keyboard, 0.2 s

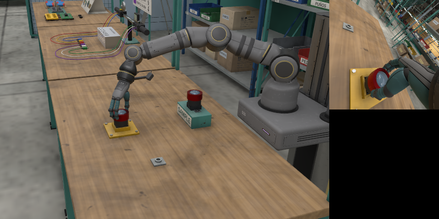R -147 583 1216, 0 100 0, -50 0 -87, 55, tips 13 5 105, 20 72 105, 6 72 106. Base. Camera 653, 1 42 91, 100 -2 0

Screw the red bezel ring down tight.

> f1 e15 x16 thumb 0 8 0 index -1 -9 0 middle 0 -7 -1
